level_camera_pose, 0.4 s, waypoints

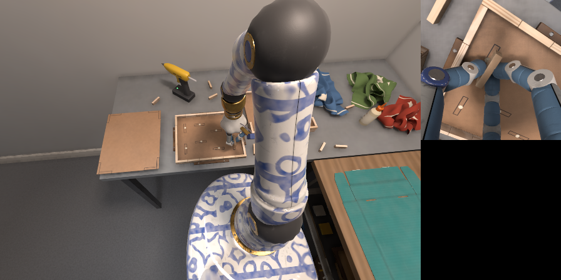R 90 662 379, 10 99 -10, -99 9 -10, 6, tips 0 -14 147, 8 6 145, -7 6 145. Base. Head -6 60. Camera 703, 0 87 50, 100 0 0
R523665345510599490401509490006t500500500i500500500m500500500 B500500500 E500500

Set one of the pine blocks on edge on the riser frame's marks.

R523672345509599490401508490000t500506497i497496497m503496498
